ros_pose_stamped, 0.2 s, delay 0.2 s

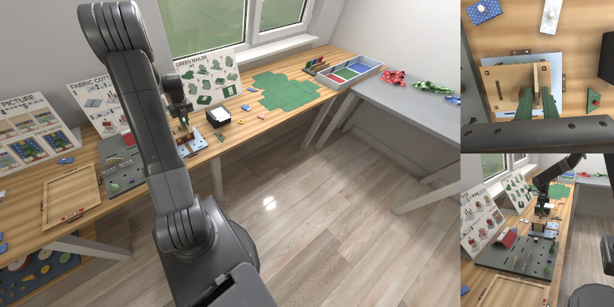R 565 -193 114, 0 1 -100, 1 -100 -1, 15. Base. Camera -105 -41 706, 51 -33 -80, -54 -84 0
pose: {position: {x: 0.5651, y: -0.1932, z: 0.1138}, orientation: {x: -1.000, y: -0.005, z: 0.002, w: 0.003}}
gripper: {position: 0.0149}
base: {forward: 0.0000, left: 0.0000, turn_left: 0.000}

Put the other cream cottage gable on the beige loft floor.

pose: {position: {x: 0.5691, y: -0.1513, z: 0.1481}, orientation: {x: -0.996, y: -0.088, z: -0.002, w: 0.001}}
